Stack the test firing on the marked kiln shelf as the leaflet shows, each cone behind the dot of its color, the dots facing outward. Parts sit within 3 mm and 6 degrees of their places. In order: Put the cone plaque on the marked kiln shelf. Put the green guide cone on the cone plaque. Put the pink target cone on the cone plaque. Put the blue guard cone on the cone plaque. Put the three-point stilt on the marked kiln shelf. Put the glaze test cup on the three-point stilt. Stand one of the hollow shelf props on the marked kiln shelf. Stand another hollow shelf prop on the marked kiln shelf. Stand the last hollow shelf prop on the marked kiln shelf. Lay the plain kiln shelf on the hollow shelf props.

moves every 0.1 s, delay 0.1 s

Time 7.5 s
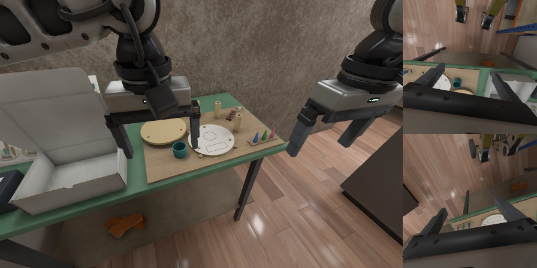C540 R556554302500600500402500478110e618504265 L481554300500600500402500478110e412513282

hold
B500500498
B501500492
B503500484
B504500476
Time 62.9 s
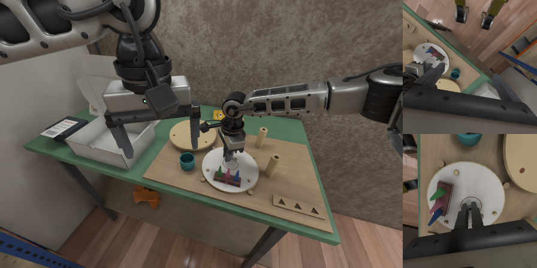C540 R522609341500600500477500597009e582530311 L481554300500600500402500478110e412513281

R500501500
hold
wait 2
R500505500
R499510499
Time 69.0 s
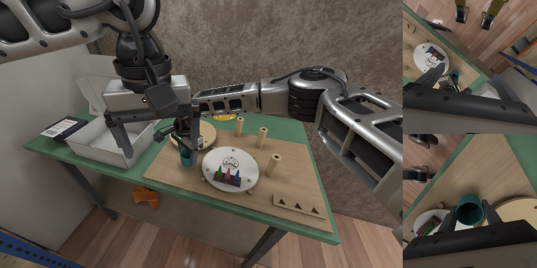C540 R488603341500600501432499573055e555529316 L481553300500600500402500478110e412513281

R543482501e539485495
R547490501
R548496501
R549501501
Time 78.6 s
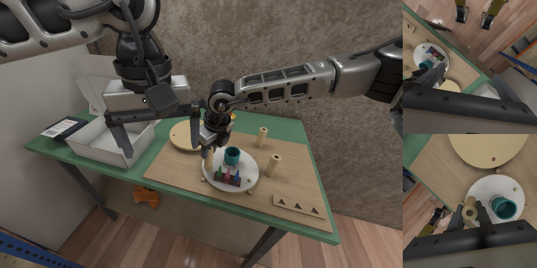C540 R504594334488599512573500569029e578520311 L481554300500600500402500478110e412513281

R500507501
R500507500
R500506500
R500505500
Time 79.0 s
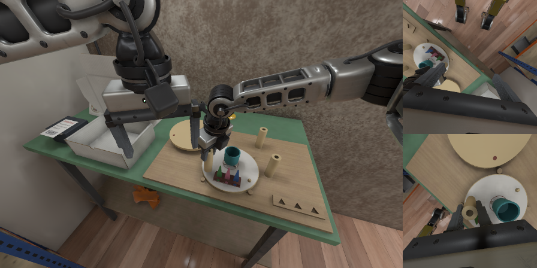C540 R504597335488599512573500569029e577521311 L481554300500600500402500478110e412513281

hold
hold
R500500500500500500525
hold
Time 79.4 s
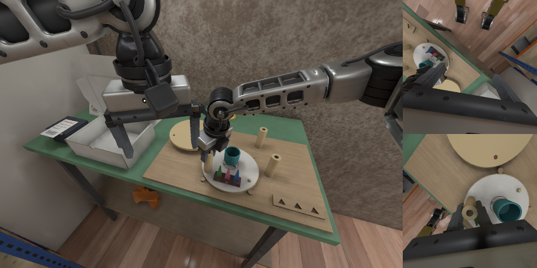C540 R504598335488598513573500568029e577522312 L481554300500600500402500478110e412513281

hold
hold
R500499500
R500493500
R501485500
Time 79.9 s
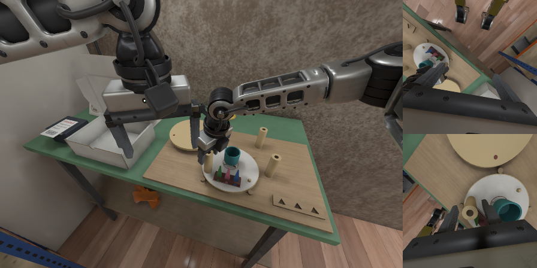C540 R504598335488599512573500568054e577521311 L481554300500600500402500478110e412513281

R504473499499500499500
R511465499498500498500
R527470498497500497500
R542482498497500497500e532492483
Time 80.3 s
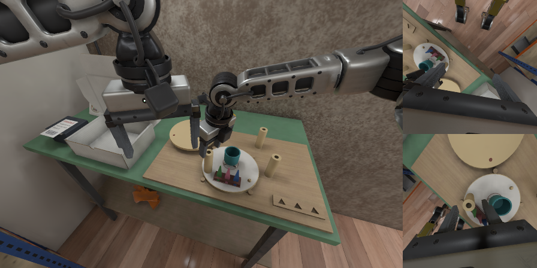C540 R506588334489599511573500568054e580517310 L481554300500600500402500478110e412513281

R550491498497500498500e537497479
R551496497497500498500
R551499497497500498500
R551500498498500497500
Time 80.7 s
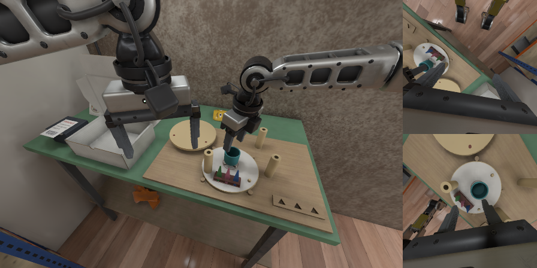C540 R528582333493600507573501569054e599517299 L481554300500600500402500478110e412513281

R552502498498500497500
R551504498497500497500
R548509498497500497500
R542513498497500497500
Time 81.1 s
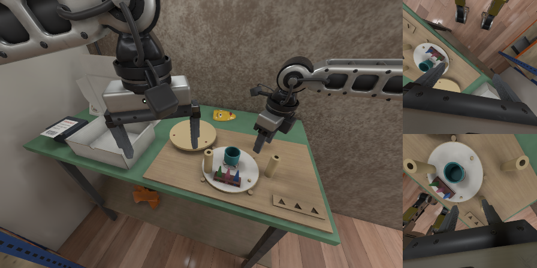C540 R550583333496600503573500569054e611522287 L481554300500600500402500478110e412513281

R526516498497500497500
R510515499e500502500
R501509500e498498502
R499503501
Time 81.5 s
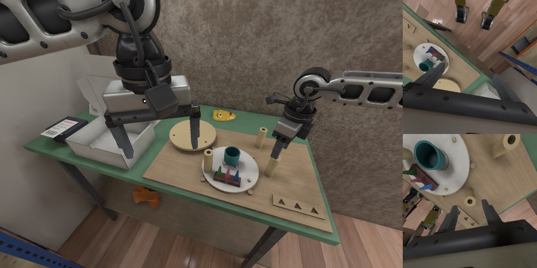C540 R560590332500600500573500569054e613524285 L481554300500600500402500478110e412513281

hold
R500500500
hold
hold
R500505500
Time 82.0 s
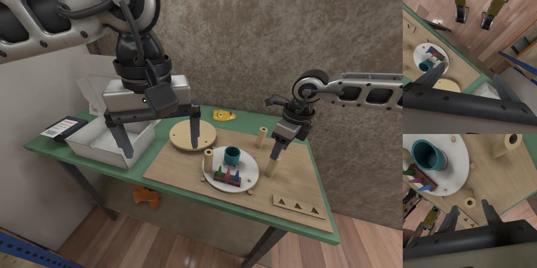C540 R560590332500600500573500569054e613523285 L481553300500600500402500478110e412513281

R500512500
R500520500
R500525500
R500522500
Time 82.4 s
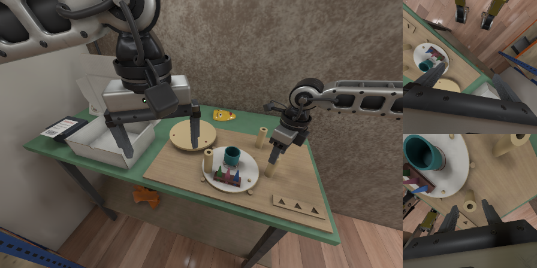C540 R560597332500600500573500569054e613525286 L481553300500600500402500478110e412513281

R500516500
R500508500
hold
hold
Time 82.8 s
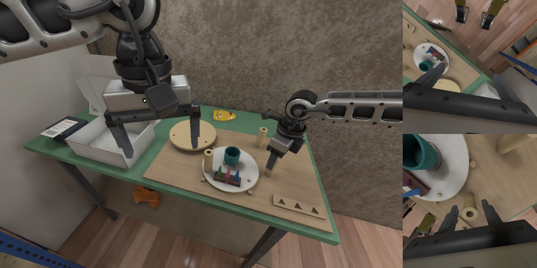C540 R560602332500600500573500569054e612527287 L481553300500600500402500478110e412513281

R500500500499500500460
R500500500499500500460
R500500500500500499460
R500500500500500499472
R500498500500500500500
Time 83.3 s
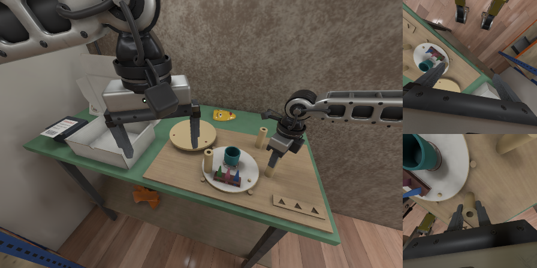C540 R560602332500600500573500569028e612526287 L481553300500600500402500478110e412513281

R499491500
R494483498
R479478491
R465477485
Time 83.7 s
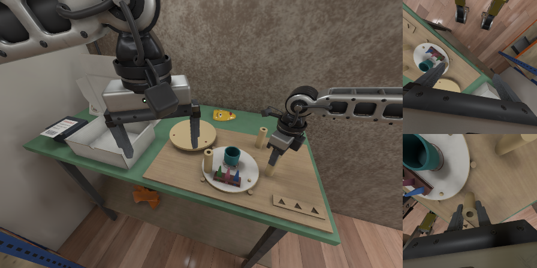C540 R559598332500600500573500569028e612526287 L481553300500600500402500478110e412513281

R457481481e482484518
R459488482e480486519
R473500488
R489510495
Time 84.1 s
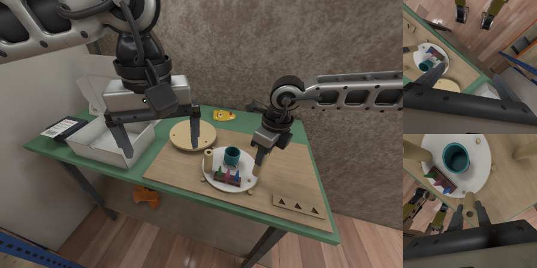C540 R541590324501600500573500569028e604520295 L481554300500600500402500478110e413513281

R498509499
hold
R500500500
hold
hold
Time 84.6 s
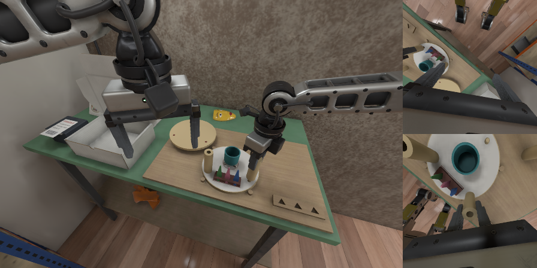C540 R540593323500600500573500569028e604521295 L481553300500600500402500478110e412513281

R500505500
R500509500
R500509500
R500507500
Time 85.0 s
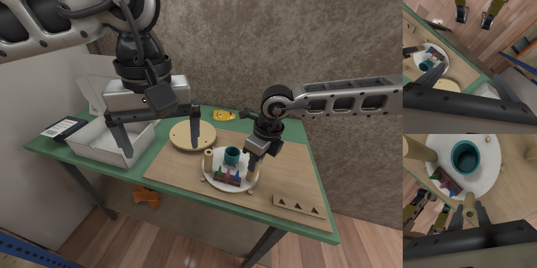C540 R540596323500600499573500569028e603522296 L481553300500600500402500478110e412513281

R500506500
R500506500
hold
hold
